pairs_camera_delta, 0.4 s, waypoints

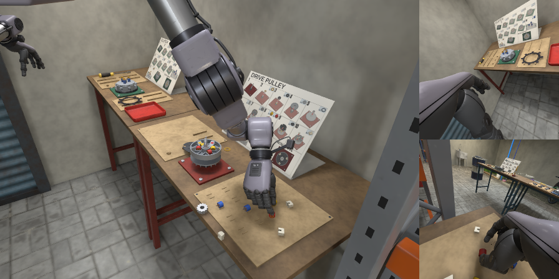R 176 191 777, 32 87 38, -45 49 -75, 13, tips 15 27 124, 22 66 126, 5 43 74, -11 40 66, -27 38 59. L -777 -307 1190, 0 87 50, -6 50 -86, 96, tips 15 12 123, 26 -105 124, 5 -106 125, -16 -106 122, -40 -102 103. Base. Camera 594, 0 -87 -50

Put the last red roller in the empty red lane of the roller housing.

R: position x=-1 y=+19 z=+12 thumb thumb_x=+0 thumb_y=+0 thumb_z=+0 index index_x=+0 index_y=+0 index_z=+0 middle middle_x=+0 middle_y=+0 middle_z=+0 ring ring_x=+0 ring_y=+0 ring_z=-1 little little_x=+0 little_y=+0 little_z=+0 | L: position x=+0 y=+0 z=+0 | base forward=+0 left=+0 turn_left=+0.0
